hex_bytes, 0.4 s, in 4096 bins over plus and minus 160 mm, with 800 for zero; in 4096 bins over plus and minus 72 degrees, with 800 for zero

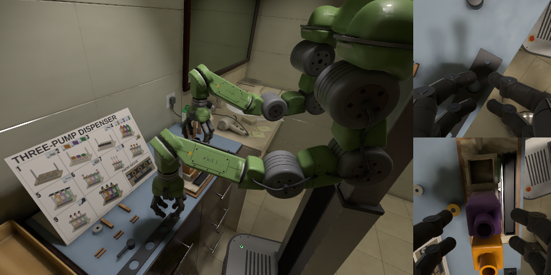R -4 463 745, 0 100 1, 85 1 -53, 66, tips 18 -41 146, 18 41 146, -18 41 146, -18 -41 146. L -78 566 454, 0 100 1, 100 0 -3, 12, tips 18 14 146, 18 -14 147, -18 -14 146, -18 14 147. Base. Camera 650, 4 52 85, 100 -8 0

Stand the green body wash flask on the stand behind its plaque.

9E44B669E7FD8009C5790800800800800800800800800800800800800800800800800800800E6E800800800800800800800800800800800800800800800
